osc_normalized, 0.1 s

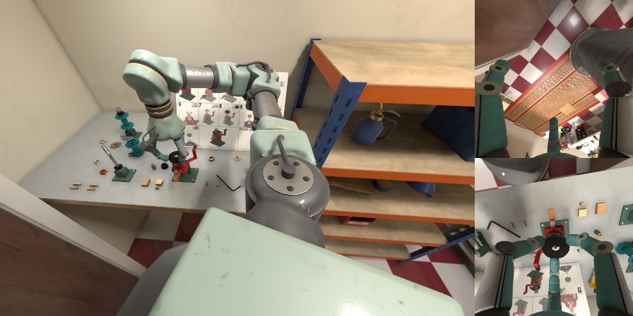R 369 -361 123, 0 0 -100, 94 -35 0, 40, tips 0 -25 146, 26 16 146, -24 15 146. L 327 355 242, 0 0 -100, 0 -100 0, 142, tips 0 82 147, 71 -41 147, -71 -41 147. Base. Head -68 46. Camera 56 -78 505, 25 -65 -72, -93 -37 0

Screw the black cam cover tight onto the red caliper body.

[0.000, 0.000, -0.008, 0.000, 0.000, 0.000, 0.65, 0.000, 0.000, 0.000, 0.000, 0.000, 0.000, 0.000, 0.000, 0.000, 0.000, 0.000, 0.000, 0.000, 0.000, 0.000, -1.00, 0.000, 0.000, 0.000, 0.000, 0.000, 0.000, 0.000, 0.000, 0.000, 0.000, 0.000, 0.000, 0.000, 0.000]
